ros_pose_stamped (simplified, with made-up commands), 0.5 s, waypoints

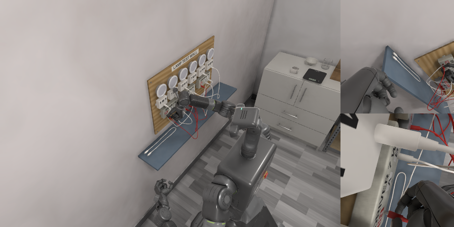R 596 -143 1066, 49 63 -60, -6 -67 -74, 0, tips 15 37 107, 19 56 109, 7 45 63, -10 44 56, -22 42 50. L 317 199 1008, 7 -100 -6, -94 -8 33, 9, tips 17 -30 106, 17 -64 108, 6 -43 74, -10 -40 66, -21 -38 59. Base. Camera -169 691 2149, 49 -55 -68, -78 -63 -5
right_pose: {position: {x: 0.5957, y: -0.1428, z: 1.0660}, orientation: {x: -0.886, y: 0.131, z: -0.222, w: 0.386}}
right_gripper: {position: 0.0000}
right_thumb: {thumb_x: 0.0153, thumb_y: 0.0366, thumb_z: 0.1067}
right_index: {index_x: 0.0188, index_y: 0.0556, index_z: 0.1093}
right_middle: {middle_x: 0.0067, middle_y: 0.0454, middle_z: 0.0626}
right_ring: {ring_x: -0.0100, ring_y: 0.0436, ring_z: 0.0560}
right_little: {little_x: -0.0223, little_y: 0.0423, little_z: 0.0505}
left_pose: {position: {x: 0.3166, y: 0.1992, z: 1.0084}, orientation: {x: 0.605, y: -0.402, z: 0.417, w: 0.546}}
left_gripper: {position: 0.0087}
left_thumb: {thumb_x: 0.0174, thumb_y: -0.0301, thumb_z: 0.1062}
left_index: {index_x: 0.0175, index_y: -0.0645, index_z: 0.1081}
left_middle: {middle_x: 0.0063, middle_y: -0.0432, middle_z: 0.0739}
left_ring: {ring_x: -0.0097, ring_y: -0.0398, ring_z: 0.0660}
left_little: {little_x: -0.0214, little_y: -0.0384, little_z: 0.0591}
base: {forward: 0.0000, left: 0.0000, turn_left: 0.000}

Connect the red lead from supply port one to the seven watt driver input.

right_pose: {position: {x: 0.5995, y: -0.1465, z: 1.0702}, orientation: {x: -0.880, y: 0.145, z: -0.240, w: 0.384}}
right_gripper: {position: 0.0002}
right_thumb: {thumb_x: 0.0201, thumb_y: 0.0574, thumb_z: 0.0932}
right_index: {index_x: 0.0228, index_y: 0.0349, index_z: 0.0936}
right_middle: {middle_x: 0.0067, middle_y: 0.0446, middle_z: 0.0621}
right_ring: {ring_x: -0.0101, ring_y: 0.0437, ring_z: 0.0561}
right_little: {little_x: -0.0219, little_y: 0.0423, little_z: 0.0505}
left_pose: {position: {x: 0.3166, y: 0.1989, z: 1.0085}, orientation: {x: 0.605, y: -0.402, z: 0.417, w: 0.546}}
left_gripper: {position: 0.0086}
left_thumb: {thumb_x: 0.0174, thumb_y: -0.0308, thumb_z: 0.1064}
left_index: {index_x: 0.0178, index_y: -0.0645, index_z: 0.1078}
left_middle: {middle_x: 0.0063, middle_y: -0.0437, middle_z: 0.0733}
left_ring: {ring_x: -0.0098, ring_y: -0.0397, ring_z: 0.0660}
left_little: {little_x: -0.0208, little_y: -0.0386, little_z: 0.0587}
base: {forward: 0.0001, left: 0.0000, turn_left: 0.000}
